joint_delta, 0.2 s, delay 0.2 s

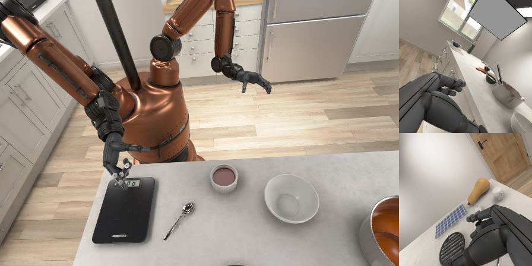R joints 3 3 -4 141 22 -47 67, 490 -283 269, 94 30 -13, 25 -93 -28, 60, tips 13 -11 103, 13 88 104, 5 37 65, -9 33 57. L joints 28 28 -5 146 -34 -78 73, 452 257 146, 76 -64 -12, -64 -77 4, 81, tips 13 10 103, 18 -89 104, 3 -89 105, -11 -90 102. Torso joints 151. Camera 840 -347 709, -53 41 -75, 70 71 -11

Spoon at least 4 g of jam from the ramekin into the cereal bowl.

R452538521444788519331475t500518489i500481487m500500497r500501499 L500501500500500500500500
